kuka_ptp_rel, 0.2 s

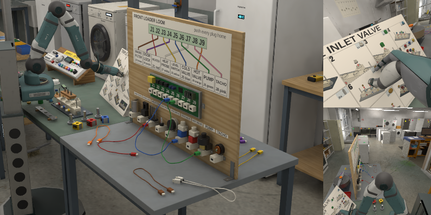R joints -2 19 143 -45 73, 561 50 182, 61 59 -52, 66 -74 -6, 17, tips 15 24 124, 15 68 125, 6 43 74. Torso joints 668. Base. Camera -172 -2819 995, 31 89 -33, 94 -33 -1

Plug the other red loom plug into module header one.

PTP_REL {A1 7.29, A2 0.61, A3 0.43, A4 -1.45, A5 0.12}
GRIP(19.3)
SET_index({index_x 0.8, index_y 1.4, index_z -0.6})
